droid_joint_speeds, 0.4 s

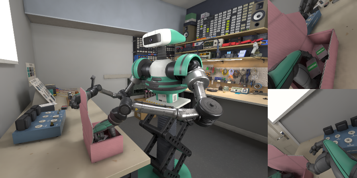R joints 21 31 -11 110 53 -44 61, 587 -129 162, 28 88 -38, 95 -31 -1, 31, tips 15 23 124, 23 70 126, 6 70 125, -10 40 66, -21 39 60. L joints 51 39 -48 94 66 -61 -16, 554 102 32, 2 -3 -100, -60 80 -4, 72, tips 15 -5 124, 24 -92 126, 6 -92 125, -10 -42 56, -22 -42 51. Torso joints 232. Base. Camera 773 605 371, -61 -78 -17, -79 61 -1

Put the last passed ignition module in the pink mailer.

[0.00, 0.00, 0.00, 0.00, 0.00, 0.00, 0.00, 0.68, 0.000, 0.000, 0.000, 0.000, 0.000, 0.000, 0.000, 0.000, 0.000, 0.000, 0.000, 0.000, 0.000, 0.000, 0.000, -0.02, -0.01, -0.01, -0.02, -0.01, 0.03, -0.02, 0.23, -0.003, 0.079, 0.009, 0.003, -0.038, -0.002, -0.001, -0.042, 0.004, 0.000, 0.000, 0.000, 0.000, 0.000, 0.000, 0.000, 0.000, 0.000, 0.000]
